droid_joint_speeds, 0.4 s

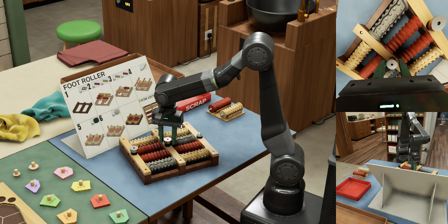R joints -24 24 89 0 67 -86, 493 121 81, 0 0 -100, 94 34 0, 37. Torso joints 299. Base. Camera -529 1541 1168, 51 -71 -48, -81 -58 -1

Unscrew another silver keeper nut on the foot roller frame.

[-0.01, 0.00, 0.00, 0.00, 0.00, 2.13, 0.66, 0.000, 0.000, 0.000, 0.000]
